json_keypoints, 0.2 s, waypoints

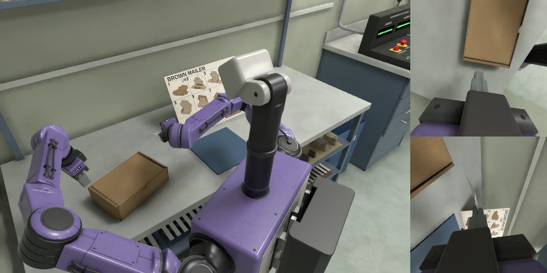R 506 -180 204, 77 -44 -46, 50 -4 87, 0. L 580 144 161, -1 -24 -97, -100 3 0, 0. Base. Camera -123 469 856, 45 -65 -61, -83 -56 -1
{"right": {"points": [413.9, -127.2, 259.6, 501.0, -179.9, 195.3, 511.2, -180.7, 212.9]}, "left": {"points": [581.0, 173.3, 277.1, 569.9, 144.6, 160.7, 589.9, 143.9, 160.7]}, "base": [0.0, 0.0, 0.000]}

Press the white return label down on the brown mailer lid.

{"right": {"points": [413.4, -63.7, 246.3, 501.3, -114.4, 181.4, 511.3, -115.1, 198.6]}, "left": {"points": [580.3, 173.3, 277.1, 569.1, 144.4, 160.7, 589.1, 143.7, 160.7]}}
